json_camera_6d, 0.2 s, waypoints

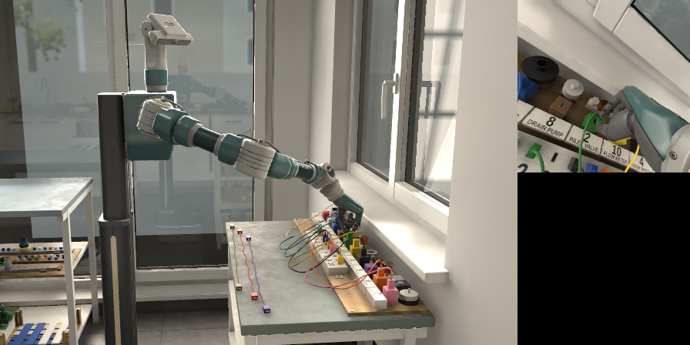R 307 194 1804, -1 97 26, 100 -1 5, 3, tips 13 33 125, 16 59 126, 7 45 63, -10 43 56, -22 42 51. Base. Camera 1434, 1 -98 -20
{"arm": {"position": [0.307, 0.194, 1.804], "rotation": [-0.052, -0.261, 0.964, 0.999, -0.009, 0.051], "gripper": 0.003, "thumb": [0.013, 0.033, 0.125], "index": [0.016, 0.059, 0.126], "middle": [0.007, 0.045, 0.063], "ring": [-0.010, 0.043, 0.056], "little": [-0.022, 0.042, 0.051]}, "base": [0.000, 0.000, 0.000]}

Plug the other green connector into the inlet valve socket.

{"arm": {"position": [0.307, 0.183, 1.806], "rotation": [-0.053, -0.275, 0.960, 0.999, -0.015, 0.051], "gripper": 0.000, "thumb": [0.018, 0.055, 0.117], "index": [0.020, 0.038, 0.117], "middle": [0.007, 0.045, 0.063], "ring": [-0.011, 0.043, 0.056], "little": [-0.021, 0.041, 0.051]}, "base": [0.000, 0.000, 0.000]}
